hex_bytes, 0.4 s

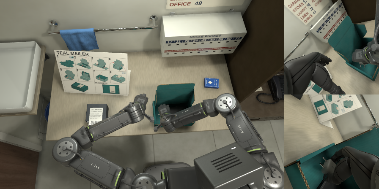R 122 1185 377, 23 97 12, -35 -3 93, 31, tips 12 16 104, 17 59 106, 4 61 105, -11 61 102, -24 55 92. L 2 1001 353, 0 100 0, -27 0 -96, 81, tips 13 11 103, 18 -88 105, 3 -89 106, -10 -90 102, -24 -88 86. Base. Camera 2052, -1 92 39, 100 1 0

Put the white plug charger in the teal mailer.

85F7EF97A800800800CB6800800800800800800800800800800800800800800800800800800800800800000800800800800800800800800800800800800800800800800800800
